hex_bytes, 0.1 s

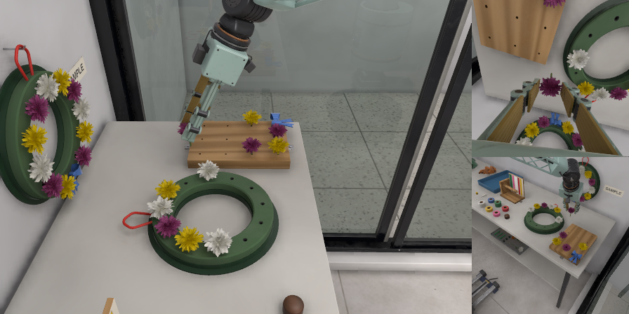R -121 525 824, -43 90 -5, 16 2 -99, 53. Base. Camera 655, 0 61 80, 100 1 0

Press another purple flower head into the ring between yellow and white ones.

7C78BC8237A8804743B3A800800800
